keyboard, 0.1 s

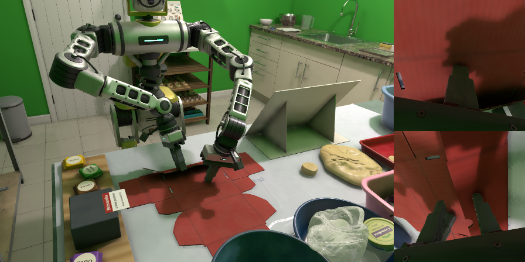R -35 557 767, 34 88 -34, -35 46 82, 39. L 59 589 743, -31 95 3, -92 -30 -26, 0. Base. Camera 606, 2 48 88, 100 -3 0

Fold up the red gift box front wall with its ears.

-
